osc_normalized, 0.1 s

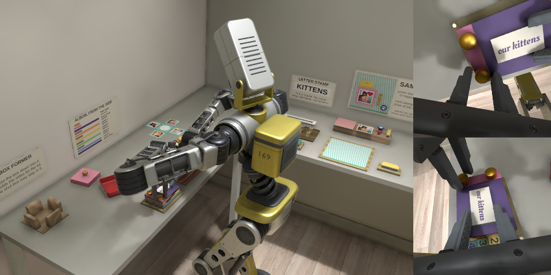R 306 170 58, -8 82 -57, 100 9 0, 34. L 272 254 62, -1 0 -100, -47 -88 0, 30. Base. Camera -529 1112 1007, 49 -71 -50, -81 -58 3

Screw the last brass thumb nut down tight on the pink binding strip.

[0.000, 0.000, 0.000, 0.000, 0.000, 0.000, 0.46, 0.001, -0.002, 0.001, -0.004, -0.001, 0.331, 0.46, 0.000, 0.000, 0.000]
